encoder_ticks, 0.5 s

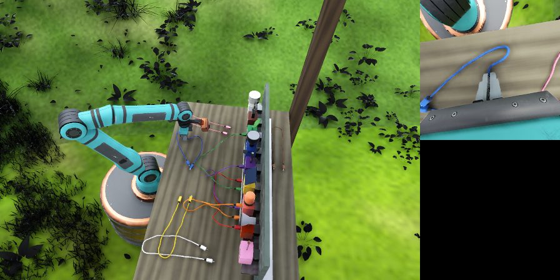R joints -35 -32 138 0 74 24, 273 149 837, 0 0 -100, -20 98 0, 3. Base. Camera 662 -924 2198, -14 62 -77, 97 23 2
1649,1680,3620,2047,2894,2318,3,0,0,2048

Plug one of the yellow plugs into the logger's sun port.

1650,1681,3619,2048,2894,2317,42,0,0,2048
